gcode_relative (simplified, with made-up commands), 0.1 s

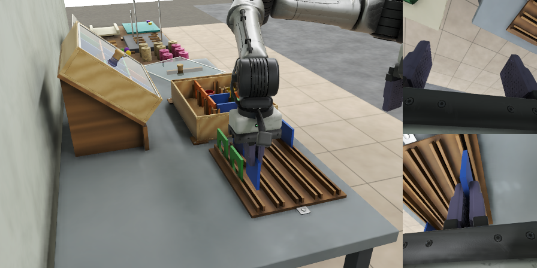R 558 -147 918, 0 0 -100, 95 -32 0, 5. L 436 107 1082, 0 0 -100, 0 -100 0, 94. Base. Camera 1001 388 1330, -45 -76 -46, -85 52 -2

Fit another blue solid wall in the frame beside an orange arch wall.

T1 G91 G1 X-6.6 Y-21.7 Z8.0 A0.0 B-0.1 C-4.8 S0.0
